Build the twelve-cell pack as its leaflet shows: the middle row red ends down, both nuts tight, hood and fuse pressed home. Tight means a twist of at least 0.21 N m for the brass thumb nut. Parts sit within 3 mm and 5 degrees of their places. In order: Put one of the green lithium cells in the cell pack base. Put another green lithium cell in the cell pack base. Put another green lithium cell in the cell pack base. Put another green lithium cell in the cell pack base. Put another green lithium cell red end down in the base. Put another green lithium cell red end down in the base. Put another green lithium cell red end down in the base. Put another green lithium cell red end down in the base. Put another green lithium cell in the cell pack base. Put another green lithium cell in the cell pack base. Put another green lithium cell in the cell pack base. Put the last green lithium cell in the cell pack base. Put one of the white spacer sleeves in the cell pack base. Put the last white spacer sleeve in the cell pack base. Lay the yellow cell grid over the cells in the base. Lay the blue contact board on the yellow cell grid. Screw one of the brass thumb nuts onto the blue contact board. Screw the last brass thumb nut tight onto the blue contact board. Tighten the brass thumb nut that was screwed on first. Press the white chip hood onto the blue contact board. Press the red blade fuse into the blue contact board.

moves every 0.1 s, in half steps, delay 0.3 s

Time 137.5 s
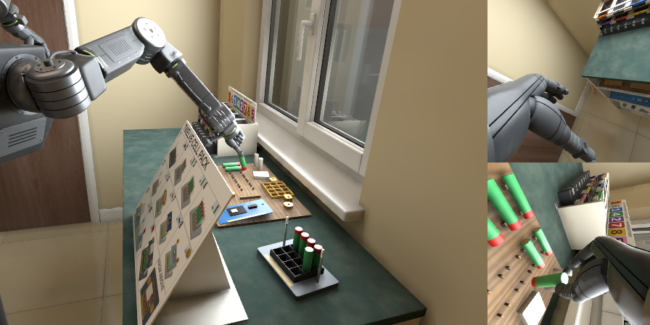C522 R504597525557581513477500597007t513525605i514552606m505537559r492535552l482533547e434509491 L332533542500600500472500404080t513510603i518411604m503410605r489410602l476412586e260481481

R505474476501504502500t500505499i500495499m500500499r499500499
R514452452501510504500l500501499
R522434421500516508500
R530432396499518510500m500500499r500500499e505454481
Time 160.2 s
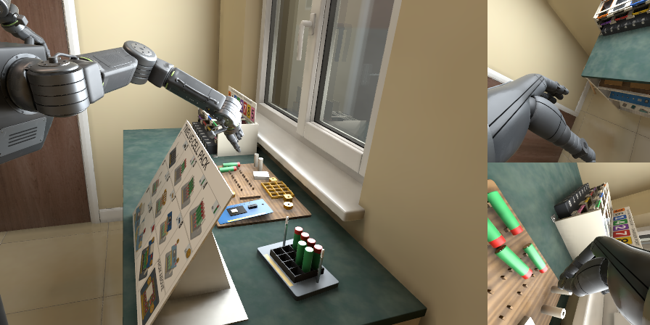C522 R502597533544589514470500595000t512532605i514542605m505537559r491534552l482533547e427523496 L332533542500600500472500404080t513510603i518411604m503410605r489410602l476412586e260481481

R496500499503532505500r500500502l500500501
R496502499502542507500l500500501
R495502496502548507500t501500500
R495502496504550507500l501500501e470486502
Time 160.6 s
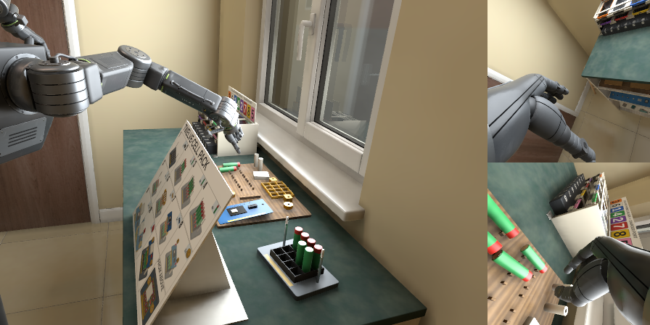C522 R501597533544589510481498598014t512521604i513558605m506537562r492534554l482533549e423526497 L332533542500600500472500404080t513510603i518411604m503410605r489410602l476412586e260481481

R494502498504550507500
R495502496504552507500
R495502496504552507500
R495502496504552507500
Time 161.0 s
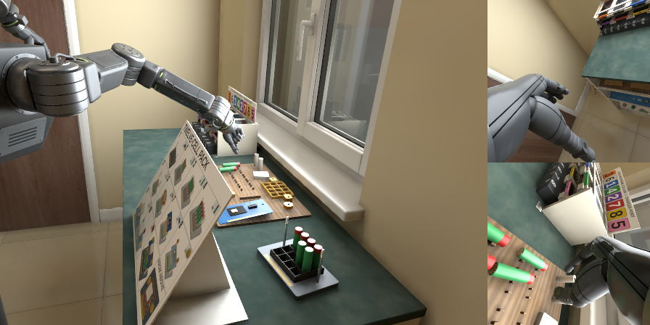C522 R501597533542591502503497600015t513520604i513559605m506537562r492534556l482533550e419525497 L332533542500600500472500404080t513510603i518411604m503410605r489410602l476412586e260481481

R497502497504552507500e497472497
R496502499504550507500
R497502497504550507500
R497502497504548507500
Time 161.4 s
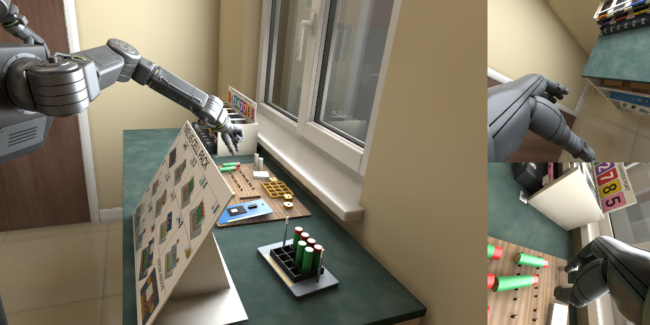C522 R500598533537592492531495595015t513520604i513559605m506537562r492534556l482533550e415523497 L332533542500600500472500404080t513510603i518411604m503410605r489410602l476412586e260480481

R497502497505540505500
R496500499503532503500
R501500498505526504500e509494498
R498500499505530504500e468538510
